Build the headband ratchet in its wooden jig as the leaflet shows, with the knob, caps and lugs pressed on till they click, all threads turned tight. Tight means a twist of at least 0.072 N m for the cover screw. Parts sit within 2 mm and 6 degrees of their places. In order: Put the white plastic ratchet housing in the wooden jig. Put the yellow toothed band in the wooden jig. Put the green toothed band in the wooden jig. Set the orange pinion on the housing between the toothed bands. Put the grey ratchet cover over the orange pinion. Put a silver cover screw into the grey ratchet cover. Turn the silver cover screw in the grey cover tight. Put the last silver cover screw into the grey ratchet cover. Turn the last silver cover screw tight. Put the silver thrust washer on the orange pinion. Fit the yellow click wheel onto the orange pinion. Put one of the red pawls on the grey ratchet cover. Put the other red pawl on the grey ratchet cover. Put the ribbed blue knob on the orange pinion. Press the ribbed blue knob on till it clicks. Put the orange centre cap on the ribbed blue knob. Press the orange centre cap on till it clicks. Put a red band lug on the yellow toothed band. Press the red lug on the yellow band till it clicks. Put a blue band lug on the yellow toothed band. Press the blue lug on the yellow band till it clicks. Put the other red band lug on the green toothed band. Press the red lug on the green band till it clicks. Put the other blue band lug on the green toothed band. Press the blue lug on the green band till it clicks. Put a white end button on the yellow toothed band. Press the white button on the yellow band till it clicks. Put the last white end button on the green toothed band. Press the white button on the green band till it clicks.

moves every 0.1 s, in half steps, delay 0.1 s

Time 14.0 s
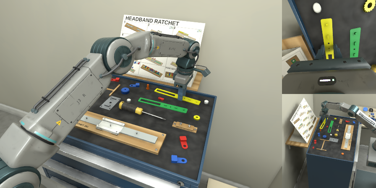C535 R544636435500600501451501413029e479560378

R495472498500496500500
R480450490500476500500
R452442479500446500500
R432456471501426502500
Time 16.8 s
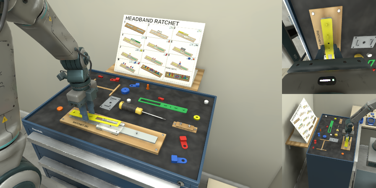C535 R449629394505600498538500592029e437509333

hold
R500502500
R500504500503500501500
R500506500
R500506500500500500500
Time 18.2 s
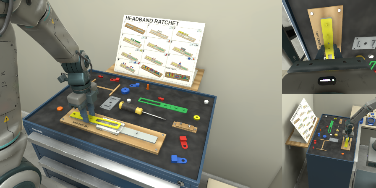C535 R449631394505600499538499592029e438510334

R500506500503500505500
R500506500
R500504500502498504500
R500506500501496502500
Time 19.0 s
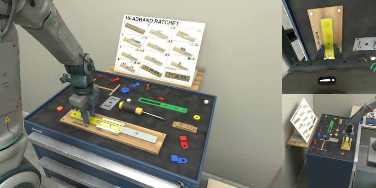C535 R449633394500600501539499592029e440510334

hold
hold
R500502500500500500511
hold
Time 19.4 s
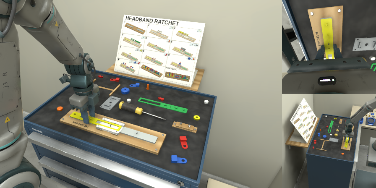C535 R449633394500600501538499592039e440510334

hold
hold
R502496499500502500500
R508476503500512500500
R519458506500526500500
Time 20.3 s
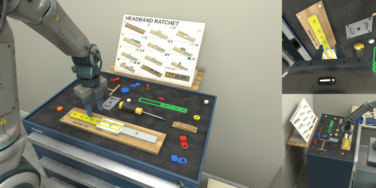C535 R457626397500600501569499573042e439510332

R574500524500584500500
R574500524500584500500
R574500524500584500500
R574500524500584500500
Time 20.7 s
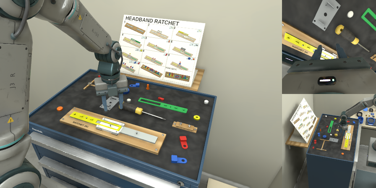C535 R474625402500600501598500518048e446512339

R574500524500584500500
R574500524499584498500
R574500524499584498500
R574500524502582499500
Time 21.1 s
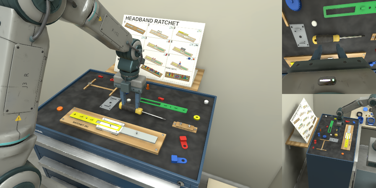C535 R490625407500600500589500455048e451517346

R572500525502582499500
R574500524500584500500
R574500524500584500500
R574502524502584499500
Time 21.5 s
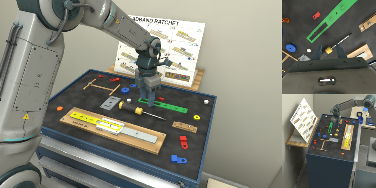C535 R508625414500600500538500408048e458525357

R571502523501584497500
R569506522499580498500
R553518519500566500500
R535528512502550499500
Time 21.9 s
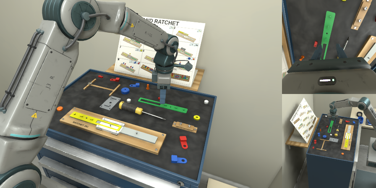C535 R522625418500600500485500401048e463531364

R515520504502528499500
hold
R500500500
hold
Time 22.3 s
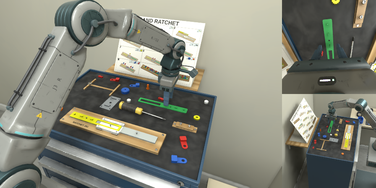C535 R526629420500600501462501408048e465536368

R500502500
R499514498
R498526496
R499530498
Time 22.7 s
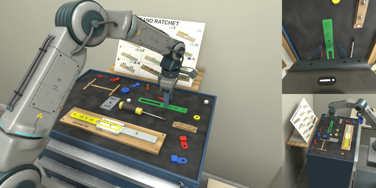C535 R526631419500600501462501407048e465536368

R500524500
R500518500
R499512498
hold
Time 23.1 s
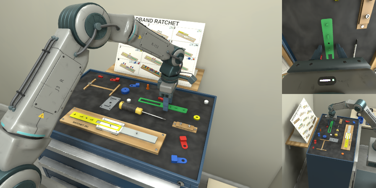C535 R526636419500600501462501407048e466538369

R500504500
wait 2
R500504500500500500460
R500504500500500500460
R500504500500500500467
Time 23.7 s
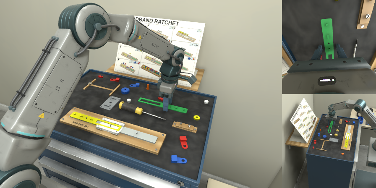C535 R526636419500600501462501407029e466538369

hold
R496490497
R494462492
R478442473
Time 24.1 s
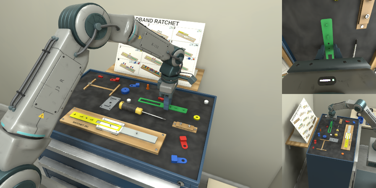C535 R526635419500600501462500407029e465536368

R454442442501500502500
R436460422
R428480411502500504500
R423496406500500504500
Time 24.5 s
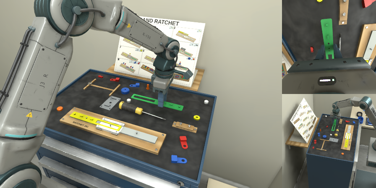C535 R515625406500600502462501407029e455522354

R422500404500500504500
R425500410500500504500
R429500414
R443508428499500503500
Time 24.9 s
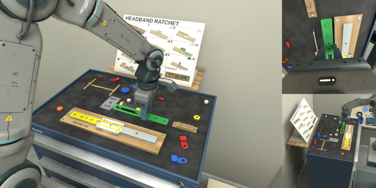C535 R499625386497600503462501407029e445512339

R461520452
R479522475499500503500
hold
hold
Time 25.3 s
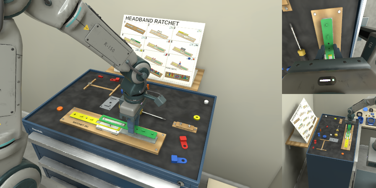C535 R491628377496600502462501407029e443511335

hold
hold
R500502500
R500506500503500501500
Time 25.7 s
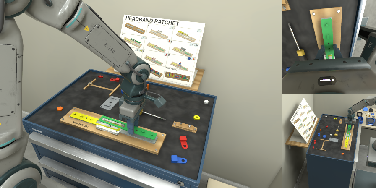C535 R491628376495600502462500407029e443511335

R500506500
R500506500
R500506500
R500506500
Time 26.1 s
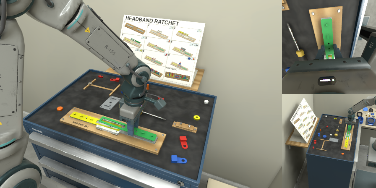C535 R491630376495600503462501407029e444511335

R500506500
R500506500
hold
hold
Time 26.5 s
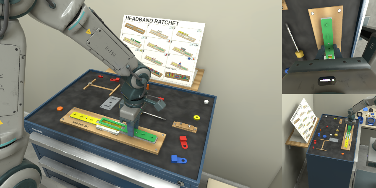C535 R491631376495600503462501407029e444511336

hold
R500502500499500498500
R500504500498500496500
R500504500497500495500
R500504500497500495500
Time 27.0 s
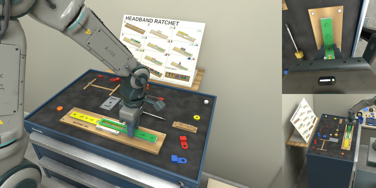C535 R491631376497600502462501407029e444511336

R500506500498498496500
R500506500498496496500
R500504500499500498500
R500502500500504500500
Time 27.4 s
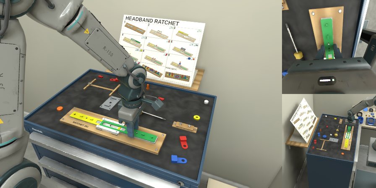C535 R491632377500600501463501407029e443511337

hold
R500502500500500500500
R500502500500498500500
hold
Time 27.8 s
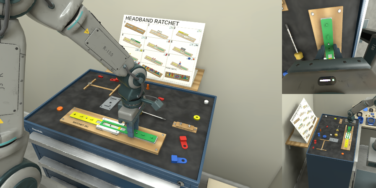C535 R491632377500600501462501408029e443511337

hold
R500502500500500500511
hold
hold
hold
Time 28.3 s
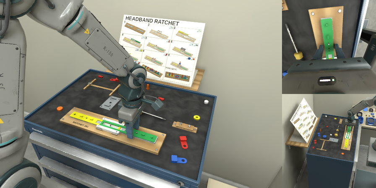C535 R491632377500600501462501407040e443512337

R500486504
R502464513
R507458537
R514470575
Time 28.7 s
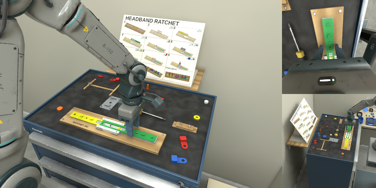C535 R492627379500600501462501407040e442511336

R521486603500500500484
R522496614
R522498614
R522500614
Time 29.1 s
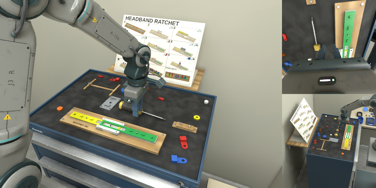C535 R495624398500600501462501407024e445515346

R522502614
R522502614
R522500614
R522500614
